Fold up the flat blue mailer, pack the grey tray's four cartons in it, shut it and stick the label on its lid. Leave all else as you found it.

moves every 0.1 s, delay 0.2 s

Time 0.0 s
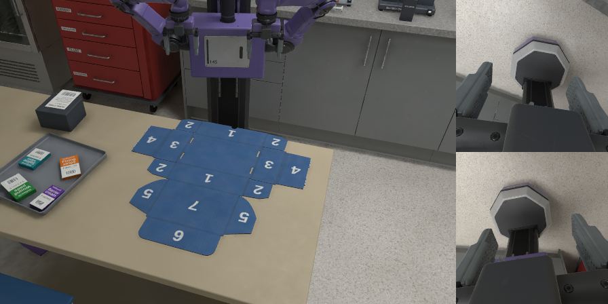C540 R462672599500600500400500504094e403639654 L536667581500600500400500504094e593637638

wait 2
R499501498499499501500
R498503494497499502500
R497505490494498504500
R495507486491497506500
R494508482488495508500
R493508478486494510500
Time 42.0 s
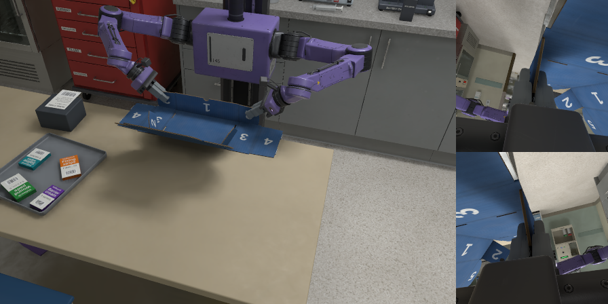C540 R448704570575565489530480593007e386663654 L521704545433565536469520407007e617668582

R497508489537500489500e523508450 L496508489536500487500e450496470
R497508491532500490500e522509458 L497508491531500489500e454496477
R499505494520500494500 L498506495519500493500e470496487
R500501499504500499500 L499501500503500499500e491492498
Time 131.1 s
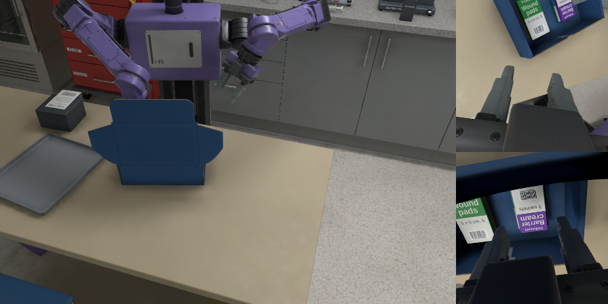C540 R438685489505600495401504488060e383614555 L500660504448585494420455540044e572624578

R472479495491471490500 L494485478532472510500
R473481495490470490500 L495485477532472510500
R474481495490470490500 L496485477532472510500
R474481496490470490496 L495485476532473510500
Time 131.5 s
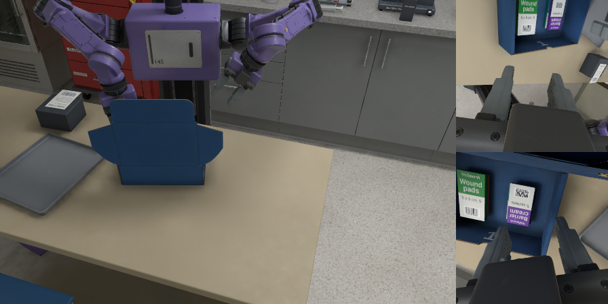C540 R428676487520597488413512453057e366616560 L498655496438578508421439489044e563620569

R473481495490471490500 L493484476533473510500
R473481493490471490500e471524505 L492484475533473510500
R475481489490471490500e479524500 L491484475533472510500
R476481485490470490495e488523495 L490484474532472510500
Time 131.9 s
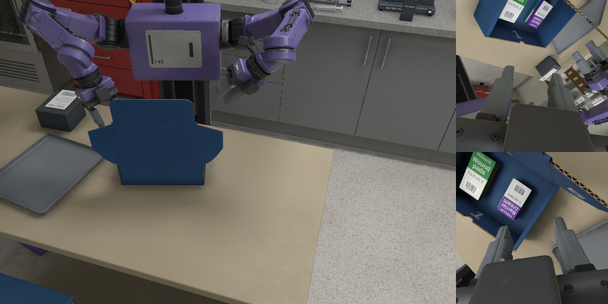C540 R419669486537592486438514423053e353623563 L495649487426565515441446440044e554621561

R478481480490470490500 L489484473532472510500
R479480475490471490496 L488484472532472510500
R481480470490471490500 L487484472533472510500
R482481468490472490500 L487485472532473509500
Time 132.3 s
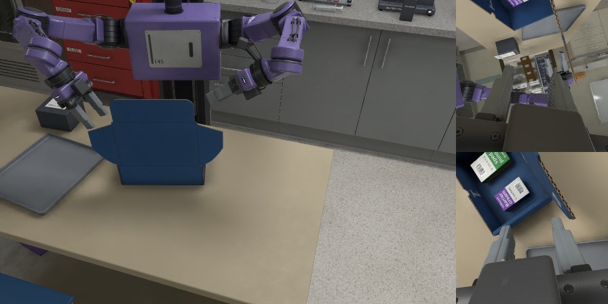C540 R411663480551586491468510406044e351630560 L492644479415552511469468411044e548624555

R488488477493480493500 L491489480522481507500
R495494488496490497500 L496495490511490504500
hold
hold
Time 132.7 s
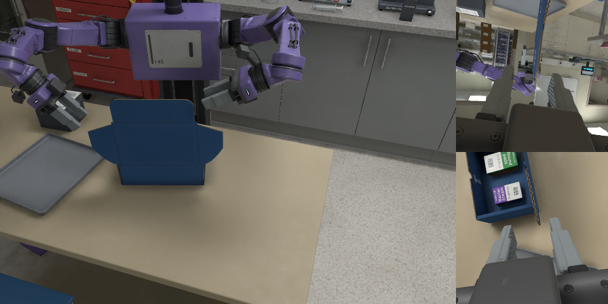C540 R405657470562579500499501400044e362634551 L488639470409541502498500400044e545625552

hold
hold
Le505508498
Le508513496
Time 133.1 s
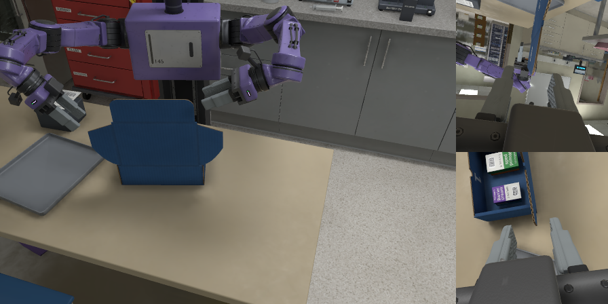C540 R405657470561579500500500400044e362634551 L488639470409540501499501400044e545625553

Le509515496
Le508514496
Le507515496
Le506516495
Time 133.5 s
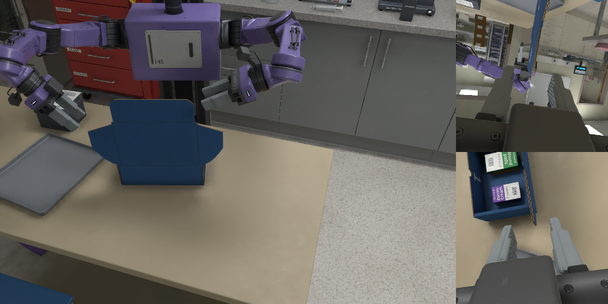C540 R405657470561579500499500400044e362634551 L488639470409541501499501400044e548630551

Le505515496
hold
R500500501
hold
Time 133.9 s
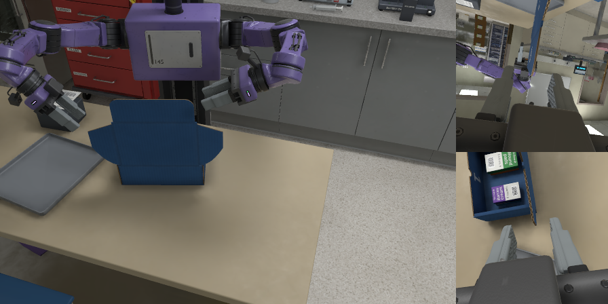C540 R405657470561579500499501400044e362634551 L488639470409541501499501400044e550635550

hold
hold
hold
R510513501 L485506500
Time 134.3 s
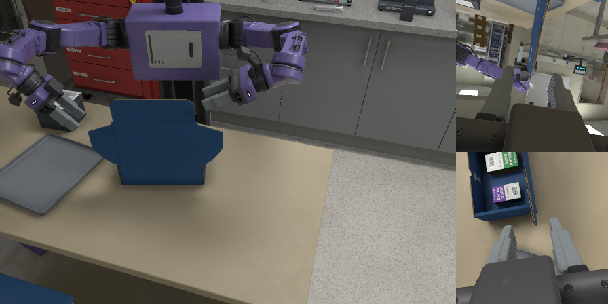C540 R405657470561579500499501400044e362634551 L488639470409541501499501400044e550635550

R520525501 L471513501
R524533502 L462517502499501500500
R521528501499500499500 L467515501
R514518501 L480509501
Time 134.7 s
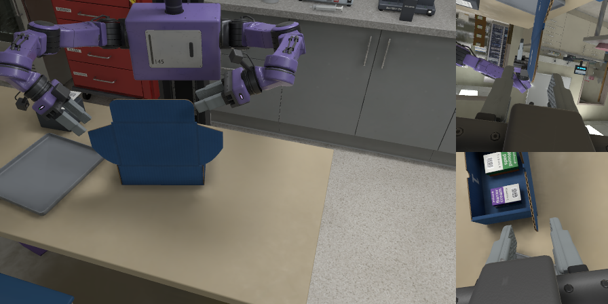C540 R412665471561579500499501400044e360636551 L478643470409541501499500400044e549635550

L492504501
hold
hold
hold
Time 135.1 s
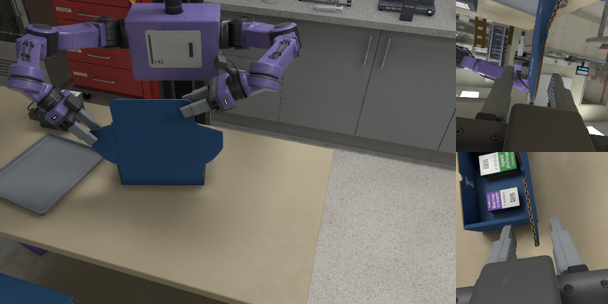C540 R414668471562579499499500400044e359637552 L475645470409540501499500400044e548635549

R500500500500500500460 L500499500500500500460
R500499501500500500460 L500499500500500500460
R500499501500500500460 L500499500500500500470
hold
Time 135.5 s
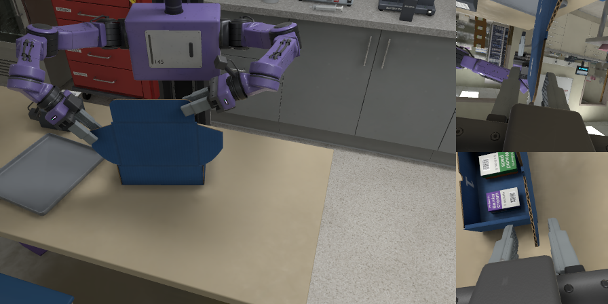C540 R414668471562579499499500400009e359637552 L475645470409540501499500400003e548635549

hold
hold
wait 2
L500501506484500500500e521502511
L500503512469500500500e539504523
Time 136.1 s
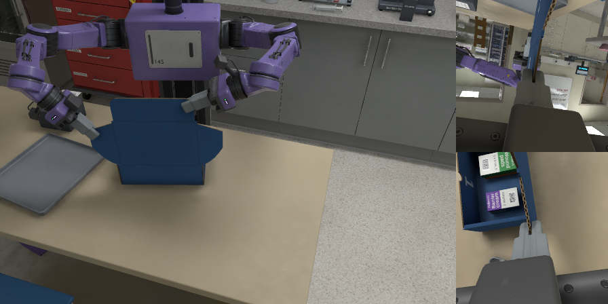C540 R414668471562579499499500400002e359637552 L475645470408540501499500400002e548635549

L501505518457500500500e549508530
L501507518455500500500e545513531
L501510516454500500500e539519528
L500512514454500500500e533525524
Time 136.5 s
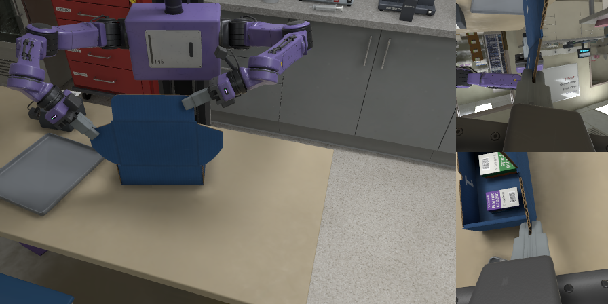C540 R414668471561579499499499400002e359637552 L475646476408535481499451413002e563638558

L500514513454501500500
L500516511455501500500
L500517509455501500500
L500518507455500500500
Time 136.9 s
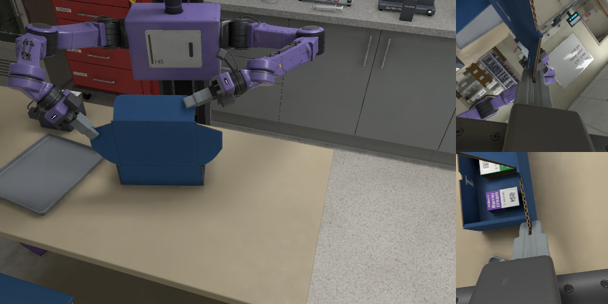C540 R414668471561579499499499400002e359637552 L475650480408521467500415447002e574647566

L500518505455500500500
L499519502454500500500e500558505
L499518499454500500500
L499518497454500500500
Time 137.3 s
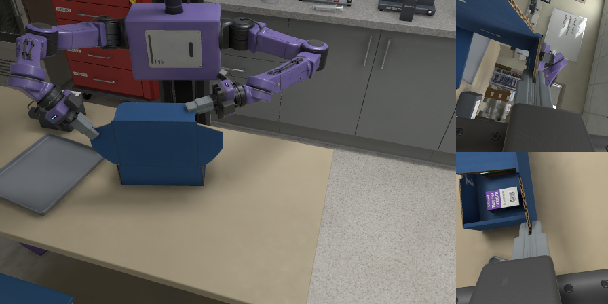C540 R414668471561579499499499400002e359637552 L475657482408497461500400508002e577664569

L499517494454500500500
L499516493457500500500
L499511494470500500500e482528494
L499504498488499500500
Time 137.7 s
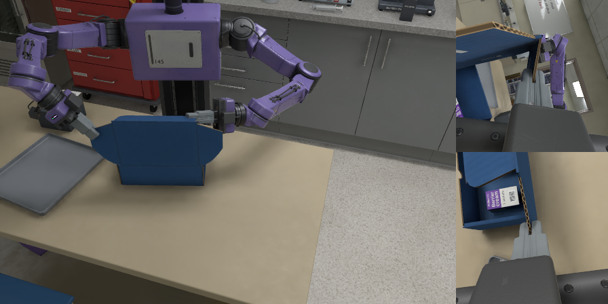C540 R414668471560580499499499400002e359637552 L475663479408476469501419558002e570685568

L499495503513499499500
L499487507534500499500
L499482508546500499500
L499481507549500499500
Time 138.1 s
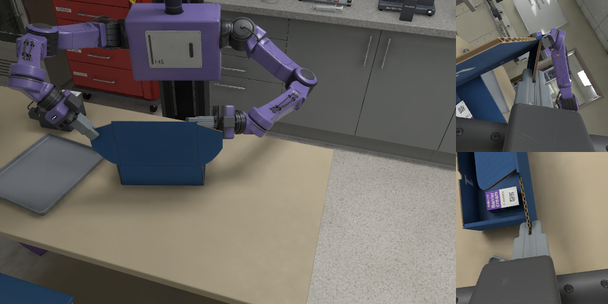C540 R414668471562579499499500400002e359637552 L475661480408484464500409541002e572681568

L499481504547500500500
L504482502542501500524
R501500500500500501500 L522484505530503498500
L541486509515506494518
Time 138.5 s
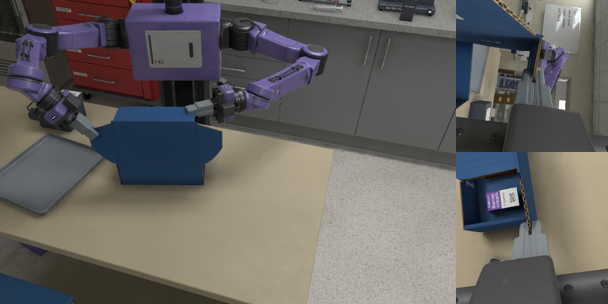C540 R414668471562578499499500400002e359637552 L475654482408506461499401485026e577659570

L546492504494514488500
L538497495477522483503
L529502486467528480500e480502471
L525504483463530479504e472500462
